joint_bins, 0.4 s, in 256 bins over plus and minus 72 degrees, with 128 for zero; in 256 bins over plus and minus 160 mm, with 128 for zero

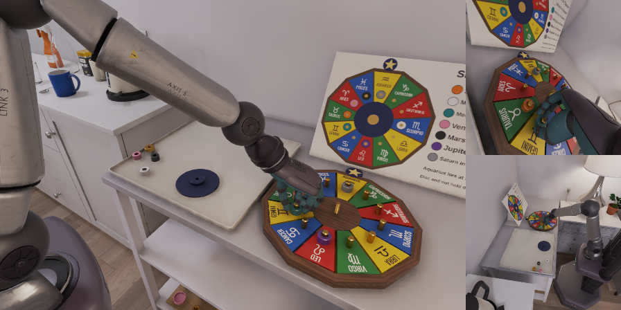R joints -15 25 -40 110 -1 17 28, 524 -191 42, 1 0 -100, 70 -71 1, 20, tips 15 28 125, 24 61 126, 6 64 126, -10 42 59, -21 40 53. Torso joints 470. Base. Camera 133 -420 462, 56 62 -55, 73 -69 -3

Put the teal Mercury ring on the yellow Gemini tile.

124 124 124 127 126 133 129 117 128 119 128 128 140 128 128 137 128 128 129 130 128 127 131 128 128 128 128
